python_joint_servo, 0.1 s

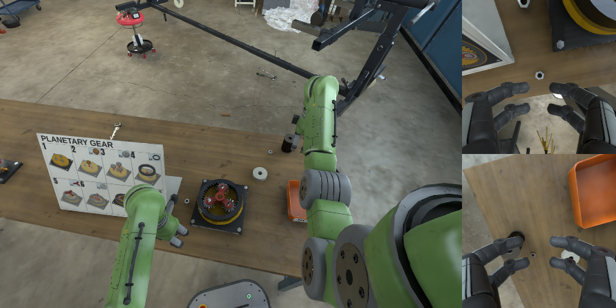R joints 23 13 58 39 125 141 -43, 549 -395 131, 0 0 -100, -82 57 0, 37, tips 19 -30 132, 18 23 131, -18 24 131, -18 -23 131. L joints -14 -59 85 75 46 -127 114, 341 131 53, -1 0 -100, -58 -82 1, 27, tips 19 22 130, 18 -21 130, -18 -21 131, -18 21 130. Torso joints 774. Base. Head -13 53. Camera 105 -18 753, 59 -14 -80, -23 -97 0
right.servo_j([0.399, 0.228, 1.004, 0.681, 2.182, 2.468, -0.753])
right.gripper.move(0.037)
right.move_thumb(0.019, -0.030, 0.132)
right.move_index(0.018, 0.023, 0.131)
right.move_middle(-0.018, 0.024, 0.131)
right.move_ring(-0.018, -0.023, 0.131)
left.servo_j([-0.244, -1.030, 1.486, 1.317, 0.794, -2.219, 1.989])
left.gripper.move(0.027)
left.move_thumb(0.019, 0.022, 0.130)
left.move_index(0.018, -0.021, 0.130)
left.move_middle(-0.018, -0.021, 0.131)
left.move_ring(-0.018, 0.021, 0.130)
torso.move(0.774)
base.move(0.000, 0.000, 0.000)
head.move(-0.230, 0.920)

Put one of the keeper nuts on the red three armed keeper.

right.servo_j([0.399, 0.226, 1.006, 0.682, 2.181, 2.468, -0.754])
right.gripper.move(0.030)
right.move_thumb(0.019, -0.024, 0.131)
right.move_index(0.018, 0.022, 0.130)
right.move_middle(-0.018, 0.022, 0.131)
right.move_ring(-0.018, -0.021, 0.131)
left.servo_j([-0.248, -1.013, 1.437, 1.317, 0.757, -2.164, 1.955])
left.move_index(0.018, -0.022, 0.130)
left.move_ring(-0.018, 0.022, 0.130)
